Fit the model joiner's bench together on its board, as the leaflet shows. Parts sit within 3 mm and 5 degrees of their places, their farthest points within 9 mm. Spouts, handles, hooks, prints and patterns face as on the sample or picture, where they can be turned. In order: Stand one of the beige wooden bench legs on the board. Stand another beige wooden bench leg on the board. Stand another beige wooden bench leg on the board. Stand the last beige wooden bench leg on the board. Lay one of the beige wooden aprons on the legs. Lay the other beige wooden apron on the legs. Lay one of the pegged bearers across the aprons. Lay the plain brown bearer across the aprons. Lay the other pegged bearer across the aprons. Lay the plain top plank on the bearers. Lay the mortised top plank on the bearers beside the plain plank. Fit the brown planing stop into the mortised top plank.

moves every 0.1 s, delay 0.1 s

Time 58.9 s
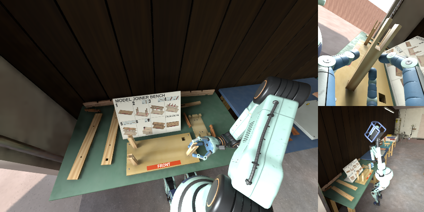C552 R545650294402499480480499598041t500466646i521515645m479515645e599564313 E490552

Ri503501501m497500500
hold
Rm499500500
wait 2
R509500502
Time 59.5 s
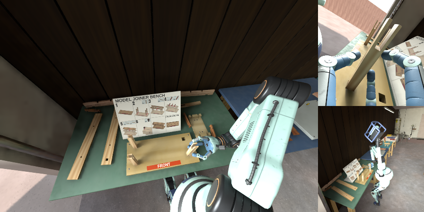C552 R545650294402499480480499598046t500469646i527516646m474515646e599564313 E490552

R517500504t500498500i502500500m498501500
R520501509500500498500
R519501514501500495500
R514500523502500490500
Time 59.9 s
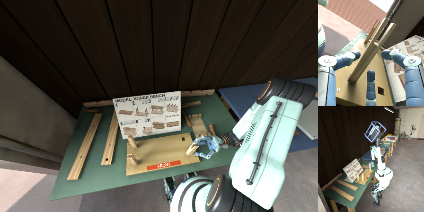C552 R552650297402501480480499598049t500467646i528516646m472516646e601563310 E490552

R509500530503500486500
R505501536504500484500
R503501539504500482500
R502501540504501481500
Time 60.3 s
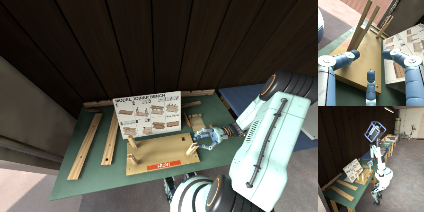C552 R556651310405523480479499598050t500467646i528516647m472516646e593552309 E490552

R501501540505501481500
R502501541505501481500
R502500540504501481500
R501501540504501481500
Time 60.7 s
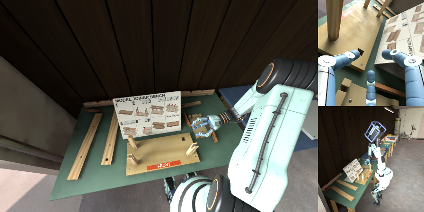C552 R557653328415550482479499598050t500467646i528516647m472516646e582543308 E490552

R501501540505500481500
R501501540505500481500
R501502540505500481500
R501502540505501481500
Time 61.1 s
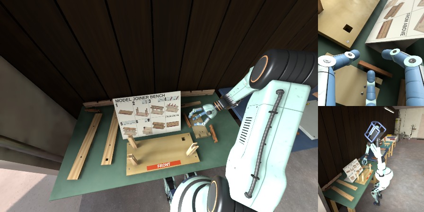C552 R558654343430570485478499598050t500467646i528516647m472516646e575539308 E490552

R501501539504501481500
R501501540504500481500
R501502540505500481500
R500502540505500481500
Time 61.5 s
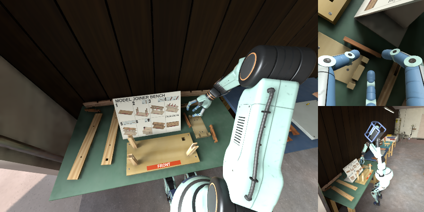C552 R560655363456589491478499598050t500467646i529516647m472516646e565539310 E490552

R500502540505500481500
R501503539504500481500
R501503538504500482500
R500504533504500484500
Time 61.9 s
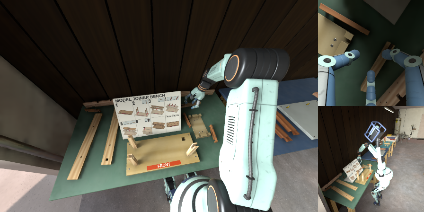C552 R561656381483598496478500597050t500467646i529516647m472516646e557543315 E490552

R500506526504501487500
R500511517503500492500
R500514508501500496500
R501510502
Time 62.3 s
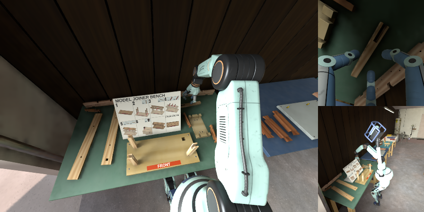C552 R561659391498600501478499597050t500467646i529516647m472516646e554548318 E490552

hold
hold
R500500500
R500502500
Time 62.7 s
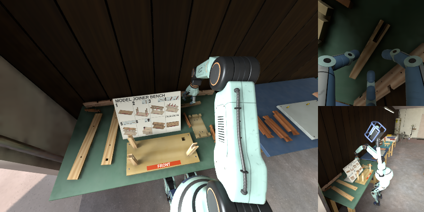C552 R561661391500600501478499598050t500467646i529516647m472516646e554549319 E490552

R500506500
R501512500
R501517500499499500500
R501519500
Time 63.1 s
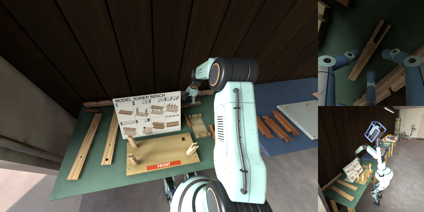C552 R562665391500600500478500598050t500467646i529516647m472516646e554552321 E490552

R501518500
R501516499
R500512499
R500508500
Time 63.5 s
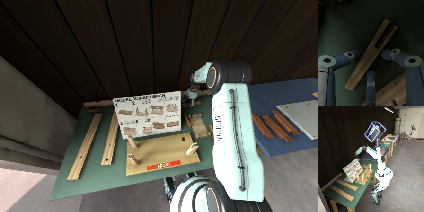C552 R562673391500600500477500597050t500467646i529516647m472516646e554556323 E490552

hold
R500501500
Rt500505500i496498500m503498500
hold
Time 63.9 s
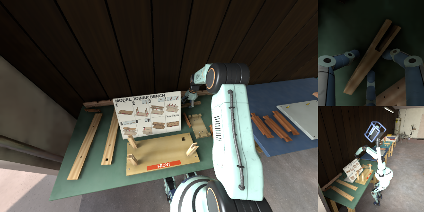C552 R562674391500600500477500597050t500467646i529516646m472516646e555557323 E490552

Ri496498500m503498500
Rt500505500i496498500m503498500
Rt500504500i496498500m503498500
Rt500505500i496498500m503498500
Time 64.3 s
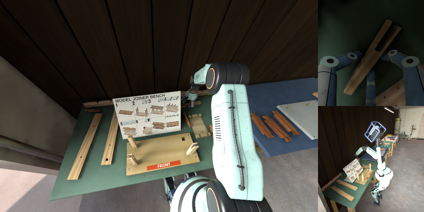C552 R562674391500600500477500597040t500472646i524514646m475514646e554557323 E490552

Rt500505500i496498500m503498500
Rt500504500i496498500m503498500
Rt500499500i498499500m504498500
Rt500499500i501500500
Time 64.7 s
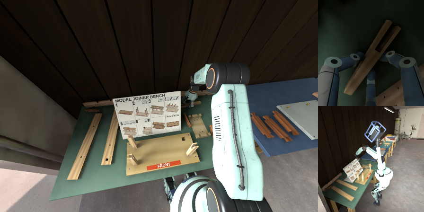C552 R562674391500600500477500597032t500477647i520512647m478512646e554557323 E490552

Ri501500500m504498500
Rm504497500
Rm504497500
Rt500507498i492495497m506496497
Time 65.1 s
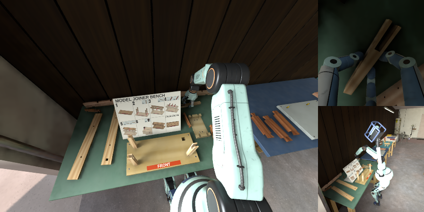C552 R562674391500600500477500597031t500475647i521512647m481511647e554557323 E490552

Rt500518492i479488489m518489489
Rt500527486i469482479m528483479
Rt500529483i472482478m528481477
Rt500530483i482482485m520481483
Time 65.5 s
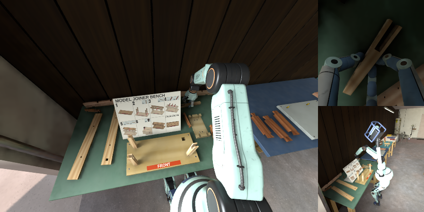C552 R562674391500600500477500597016t500478646i508510642m491510643e554557323 E490552

Ri482483484m515481487
Rt500529484i482482483m514480486
Ri481482483m514479486
R500498500
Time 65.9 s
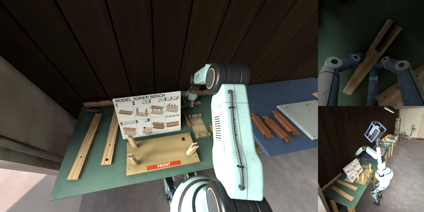C552 R562674391500600500477500597014t500478646i505510641m494510642e554557323 E490552

R500492500m514478486
R500485500500500501500m513478486
R500482499500500503500
R500483496499500505500i483482483m513477485
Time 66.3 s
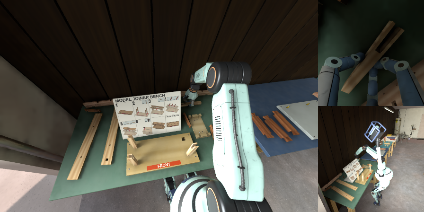C552 R562671391499600500477500597013t500478646i504510641m493509642e555555322 E490552

R501484494497500509500
R501483492496500513500t501529483i484482483m512476486
R501480490496500516500
R500477486496500518500
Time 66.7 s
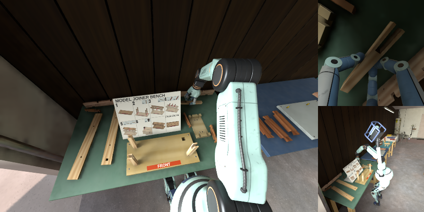C552 R562663389487599497477500597013t500478646i504510641m493509642e558551320 E490552

R499475483496500518500t501530483m511476486
R499474481496499518500
R500473479495499519500
R499474477495500518500t501530483i486482484m511476487
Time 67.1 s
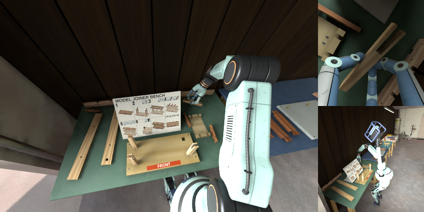C552 R561652382461592492477499597013t500478646i503509641m492508643e565547316 E490552

R498476474495500518500
R496477470495500519500
R495482466495499519500t501530482i488481485m511476486
R494485464495499518500
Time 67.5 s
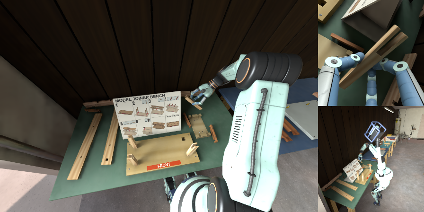C552 R559641370438577486477499597014t500478646i501509640m490508644e571543312 E490552

R492489462495500518500t501530482i489481486m511476486
R491492460495500519500
R491496458495499519500t501531482i491481487m511476487
R490499457495499518500
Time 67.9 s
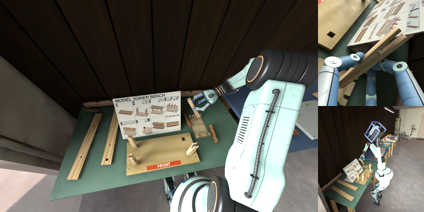C552 R555635354419556482477499597014t500477646i500509639m489507644e575540309 E490552

R489501457495499518500
R489502456495499518500
R488502456495500518500t501531482i492480487m511477487
R486503457495499518500
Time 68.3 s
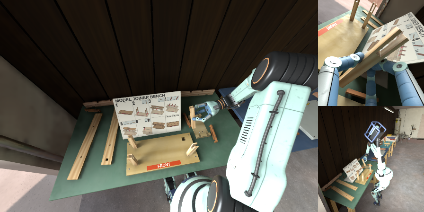C552 R550634335407531479477499597014t500477646i500509639m489506644e580542308 E490552

R485504462496499516500
R484506470496499514500i493480488
R487513482497499510500
R492520494499499505500i494479488m511478488
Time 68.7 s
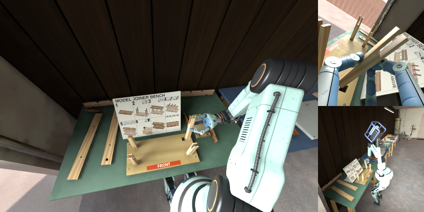C552 R543635318403506478478499598014t500477646i500509639m489506644e583549312 E490552

R497519500
R499515501
R500508500500500500500
R500503500i495478488
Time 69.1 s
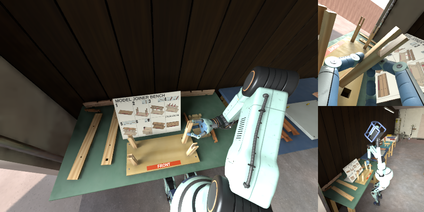C552 R541643317403501477477499597014t500477646i500509639m489506644e585558317 E490552

hold
R500500500
Ri496477488m510479489
R500499500506500498500
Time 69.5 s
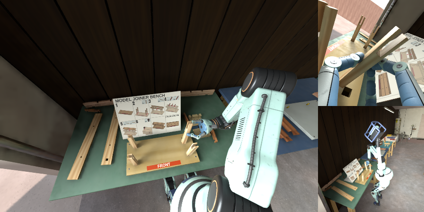C552 R541643317403501477477499597014t500477646i500508639m489506644e585558317 E490552

R500498500513500497500
R500498500515500496500
R500499501514500496500
R500499501509500498500t500532481i497476488m510480489
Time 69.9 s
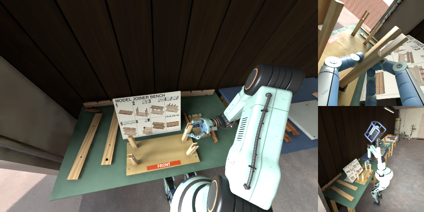C552 R541643317403509478477483596014t500477646i500508639m489506644e584554315 E490552

R500501500
R500503500
R500504500
R500505500
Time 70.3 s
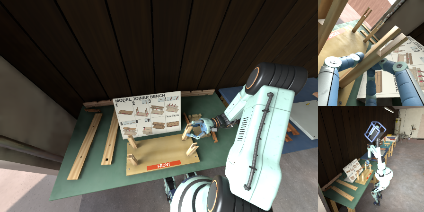C552 R541644317403512479477478595014t500477646i500508640m489506644e584552314 E490552

R500505500
R500505500
R500505500
R500504500
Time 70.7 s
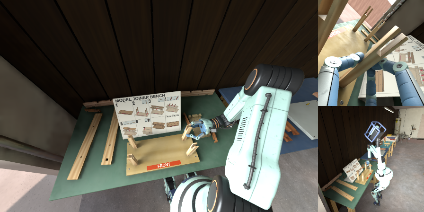C552 R541645317403511479477478595014t500477646i501508640m489506644e584554315 E490552

hold
Ri497476489
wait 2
R500502500
R500505500499499500500
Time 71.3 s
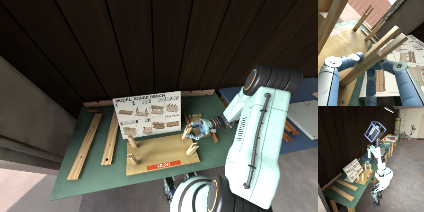C552 R541646317403512479477478595014t500477646i500508640m489506644e584555315 E490552

R501507501
R500507501
R500507500
R500507500i498476490
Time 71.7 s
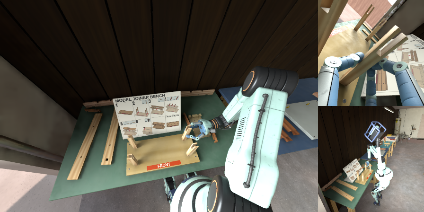C552 R541649317403511478476479595013t500477646i501508640m489506644e585558317 E490552

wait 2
R500502500500500500500t500530484i485484485m525485479
R500500500t500523489i488489489m520488485
R500500501500500500500t500508497i496495497m507495496
Rt500498500i502500500m499500500
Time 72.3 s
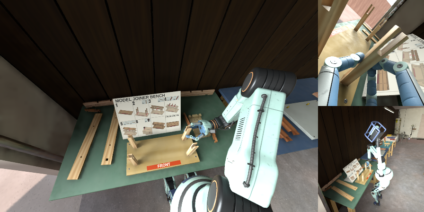C552 R541649317403510478476480595014t500477646i501510640m491508644e585558317 E490552

Rt500496500i504501500m497501500
R500500500t500495500i505502501m495502500
Rt500490499i517507504m487506501
Rt500491500i524506506m487506502
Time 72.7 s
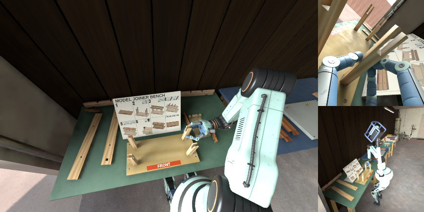C552 R541649317403510478476480595020t500473646i504511640m488509644e585558317 E490552

Rt500497500i519504505m489506502
Rt500502500m493503501
Ri504500501m496502501
Rt500502500i502500501
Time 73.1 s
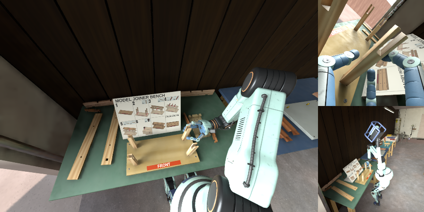C552 R541649317403510478476479595045t500467646i524516646m475515646e585558317 E490552

hold
hold
R508499502
R517498504t500504500i496497500m504498500
R521497509500500498500
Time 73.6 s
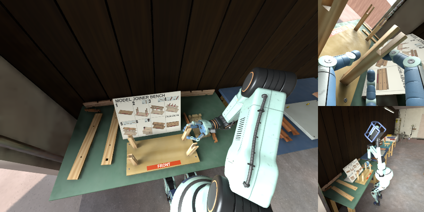C552 R542649318403510478476480595046t500469646i526516647m473516646e586558317 E490552

R520497515500501495500t500504500i496497500m504498500
R516497523501502491500t500501500i499499500m501499500
R513498530502503487500t500507498i491494496m509494496
R510498537502504484500t500502500i499499500m501499500
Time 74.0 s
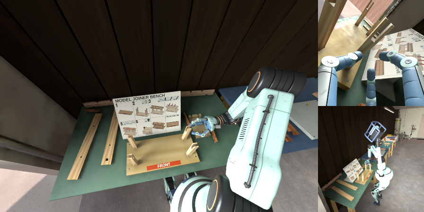C552 R551648326404520480476481595037t500473646i522513647m477513646e587554313 E490552

R508498541502504482500t500507497i491494496m509495496
R507498541503504482500t500498501i503502502m497502502
R507498542503505482500
R507498541503505482500t500497502i505503502
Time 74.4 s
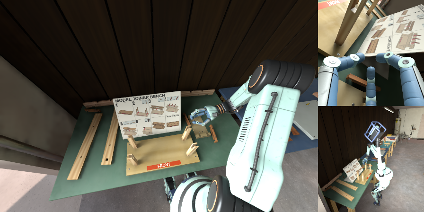C552 R555648341411543485476484596025t500478644i516509644m483510644e582548312 E490552

R507498541503505482500
R507498542503505482500
R507498543503505482500
R507498542503506482500
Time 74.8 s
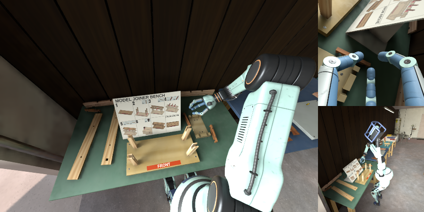C552 R559648360425565493479486597034t500475646i521512646m478512647e576544311 E490552

R506499541504506482500
R506499542504506482500
R506499541503505483500
R506499542504505482500
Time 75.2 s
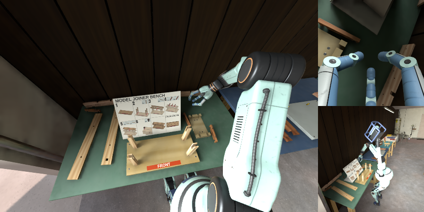C552 R562648379444583501483487598034t500475646i521512646m478512647e571544313 E490552

R506499542504506482500
R506499541504506482500
R507500541505505482500
R506501540505505483500
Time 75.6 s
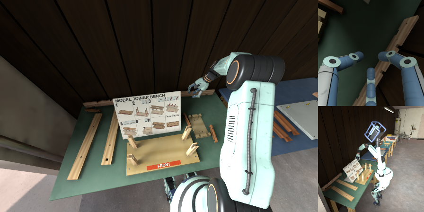C552 R566647397469595509487486598034t500475646i521512646m478512647e565548317 E490552

R505502538504505484500
R505504533504505486500
R504508525503504489500
R502513514
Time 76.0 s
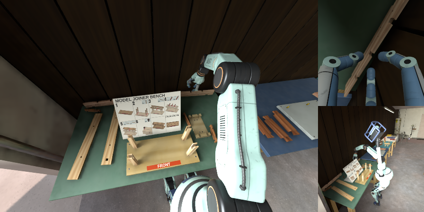C552 R569648414493598517491483598034t500475646i521512646m478512647e560556323 E490552

R501516506
R501510502500500499500
hold
hold
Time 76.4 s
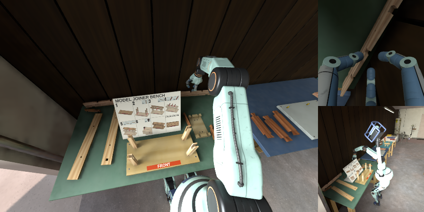C552 R570653418498598517492483598034t500475646i521512646m478512647e559562326 E490552

R500501499
hold
R500504500
R500510500
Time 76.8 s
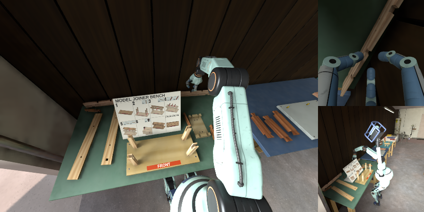C552 R570653418498598517492483598034t500475646i521512646m478512647e559562326 E490552

R501517501
R501522501499499500500
R501523501
R500521501
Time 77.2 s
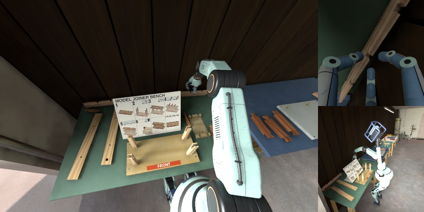C552 R571661418498599516491484598034t500475646i521512646m478512647e559568328 E490552

R500516502
R500511501
R500506500
R500503500
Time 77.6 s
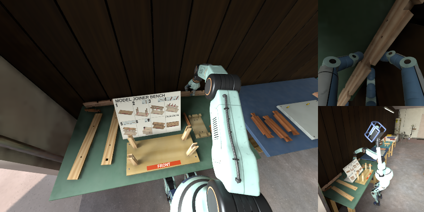C552 R571667419498599517491483598034t500475646i521512646m478512647e560571329 E490552

hold
hold
Rt500505500i496498500m504498500
hold
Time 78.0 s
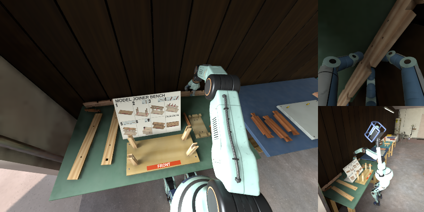C552 R571668419498599517491483598034t500475646i521512646m478512647e560572329 E490552

Rt500505500m504498500
Rt500505500i496498500m504497500
Rt500505500i496498500m504497500
Rt500505500i496498500m504497500
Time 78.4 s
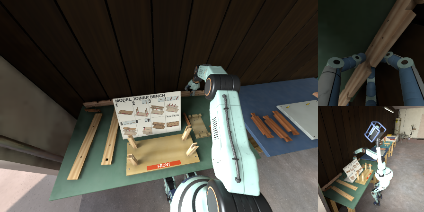C552 R571668419498599517491483598021t500483646i516510646m483509647e560572329 E490552

Rt500505500i496497500m505497500
Rt500503500i496497500m505497500
Rt500499500i496497500m505497500
Ri495497499m506496499
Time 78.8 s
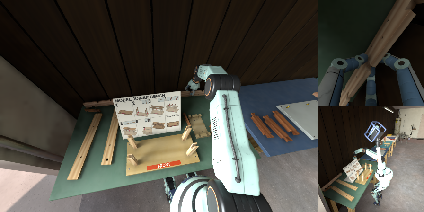C552 R571668419498599517491483598015t500485647i514508647m487508648e560572329 E490552

Ri495496499m506496499
Ri495497500m506496499
Ri496497500m506496499
Ri495497500m506496499
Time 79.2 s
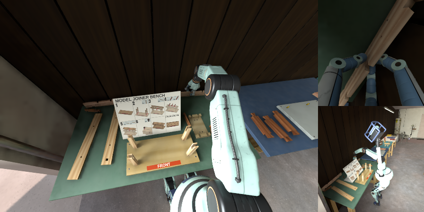C552 R571668419498599517491483598009t500482647i509506647m492505648e560572329 E490552

Rt500502499i498498499m503498498
Rt500513494i486491490m515491490
Rt500523487i474485478m526484477
Rt500530482i468481469m533480468
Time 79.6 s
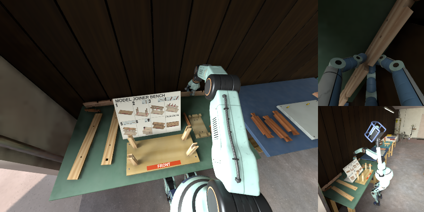C552 R571668419498599517491483598004t500483647i506504646m495504647e560572329 E490552

hold
Rm531481470
Ri470482471
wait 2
R500492500
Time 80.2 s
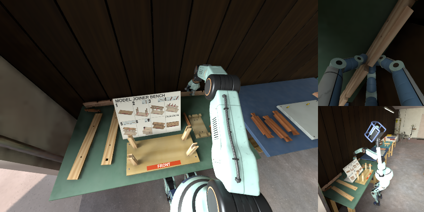C552 R571668419498599517491483598003t500485646i505504646m495504646e560572329 E490552

R500483500
R500473499
R500466499
R500457498
